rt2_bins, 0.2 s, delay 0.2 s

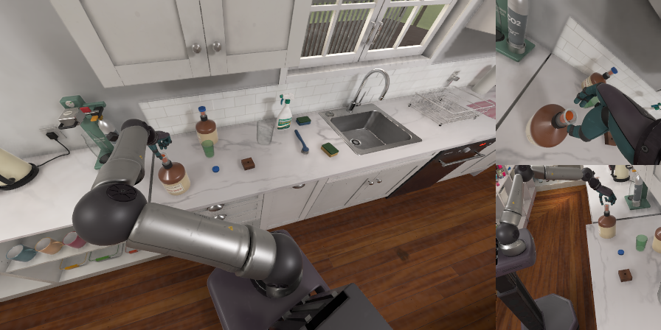R 683 161 268, 1 0 -100, 91 -41 1, 46, tips 15 17 125, 24 78 126, 7 78 125, -10 41 66, -21 39 59. Base. Camera 10 117 833, 56 -33 -76, -51 -86 0

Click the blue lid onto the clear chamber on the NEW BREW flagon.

0 128 97 114 128 128 128 100 128 128 128 128 128 128 128 128 128 128 128 128 128 128 128 128 128 128
